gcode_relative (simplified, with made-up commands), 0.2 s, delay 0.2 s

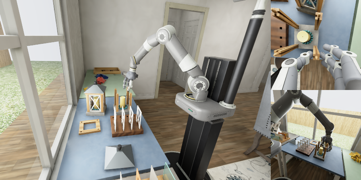R 399 -500 206, 18 -5 -98, -7 -100 4, 18, tips 0 -21 177, 30 31 178, 0 20 179, -30 31 178. Base. Camera 771 648 665, -34 -87 -36, -94 34 6

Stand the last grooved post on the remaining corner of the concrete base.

G91 G1 X0.6 Y17.6 Z26.1 A-3.7 B0.9 C5.1 S41.5
M100 (thumb) 0.0 -4.5 -0.1
M100 (index) 0.0 -0.1 0.0
M100 (middle) 0.0 4.4 -0.1
M100 (ring) 0.0 -0.1 0.1
